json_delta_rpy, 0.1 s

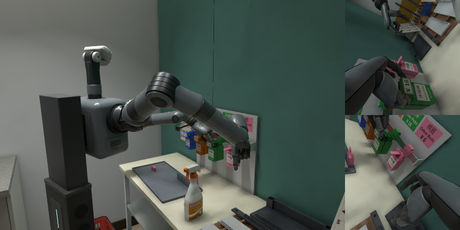R 398 -544 261, -1 0 -100, 99 17 -1, 43, tips 16 6 124, 27 86 125, 6 44 74, -13 40 67. L 561 -294 269, 47 -21 -86, 17 97 -15, 23, tips 15 -18 123, 26 -71 124, 6 -45 63, -14 -43 56. Base. Camera -526 -975 667, 74 65 -18, 66 -75 -2

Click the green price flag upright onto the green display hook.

{"right": {"position": {"x": 0.9, "y": 3.7, "z": -9.5}, "rotation": {"roll": 0.0, "pitch": 0.0, "yaw": 2.5}, "grip": 0.45}, "left": {"grip": 0.09, "thumb": {"thumb_x": -3.1, "thumb_y": 12.9, "thumb_z": 5.0}, "index": {"index_x": 0.9, "index_y": -11.6, "index_z": 5.6}}}
